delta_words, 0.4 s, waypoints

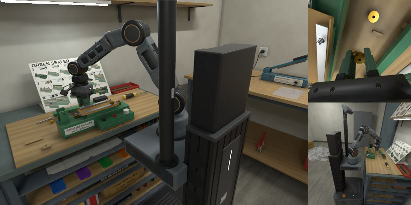R -365 377 890, 0 100 0, -95 0 32, 22. Base. Camera 467, -1 39 92, 100 2 0

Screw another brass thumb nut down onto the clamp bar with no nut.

R right 12 up 71 near 41 ccw 50 close 10 B500500500
